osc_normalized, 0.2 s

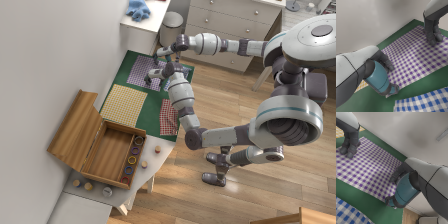R 704 -364 21, 1 1 -100, 100 4 1, 52, tips 21 21 153, 30 93 154, 6 94 154. L 695 -180 21, 0 -1 -100, -100 -4 0, 52, tips 21 -21 154, 29 -93 155, 6 -93 154. Base. Camera 440 741 1328, 7 -49 -87, -95 -29 9

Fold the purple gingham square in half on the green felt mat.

[-0.001, -0.009, 0.051, 0.000, 0.000, 0.000, 0.10, -0.002, 0.006, -0.005, 0.000, 0.000, 0.000, 0.000, 0.000, 0.000, -0.004, 0.003, 0.051, 0.000, 0.000, 0.000, 0.08, 0.000, 0.000, 0.000, 0.000, 0.000, 0.000, 0.000, 0.000, 0.000, 0.000, 0.000, 0.000]
